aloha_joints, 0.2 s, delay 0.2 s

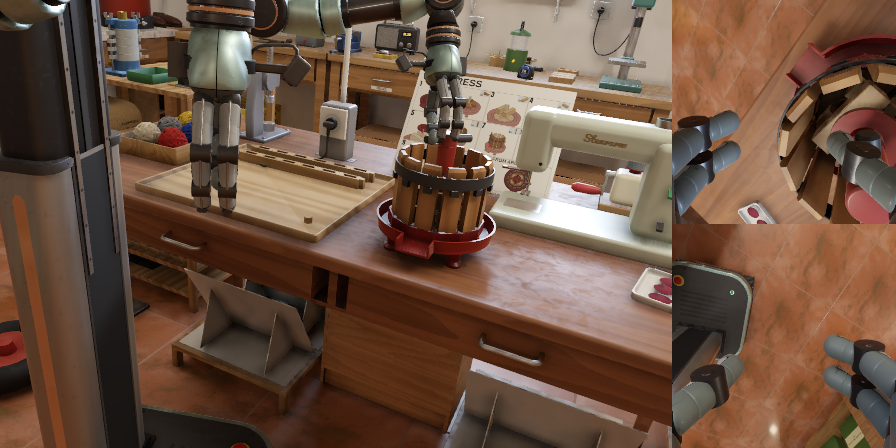R joints -30 5 138 -2 -108 75, 246 -269 279, 0 -9 -100, 29 -95 9, 54, tips 0 -36 145, 12 35 147, -12 35 147. L joints 8 6 96 26 -96 -70, 481 191 246, 11 -34 -93, -26 90 -36, 59, tips 0 38 145, 12 -38 147, -12 -38 147. Torso joints 945. Base. Camera 425 -751 470, -11 91 -41, 99 15 8
[0.132, 0.106, 1.668, 0.457, -1.675, -1.217, 0.47, 0.000, 0.038, 0.145, 0.012, -0.038, 0.147, -0.012, -0.038, 0.147, -0.524, 0.081, 2.413, -0.026, -1.888, 1.314, 0.43, 0.000, -0.036, 0.145, 0.012, 0.035, 0.147, -0.012, 0.035, 0.147, 0.945, 0.000, 0.000, 0.000]

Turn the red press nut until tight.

[0.155, 0.296, 1.593, 0.640, -1.616, -1.187, 0.48, 0.000, 0.039, 0.145, 0.012, -0.039, 0.147, -0.012, -0.038, 0.147, -0.520, 0.084, 2.409, -0.023, -1.889, 1.316, 0.43, 0.000, -0.037, 0.145, 0.012, 0.035, 0.147, -0.012, 0.035, 0.147, 0.945, 0.000, 0.000, 0.000]
